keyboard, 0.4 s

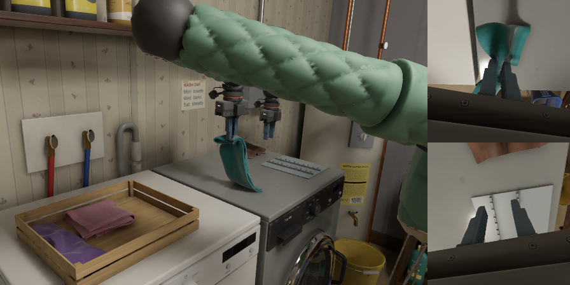R 258 332 1389, -1 100 0, 62 0 78, 38. L 68 255 1051, 1 100 0, 80 -1 60, 9. Base. Camera 449, 1 26 97, 100 -4 0

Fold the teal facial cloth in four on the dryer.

L> d1 r34 s23 q7 x1
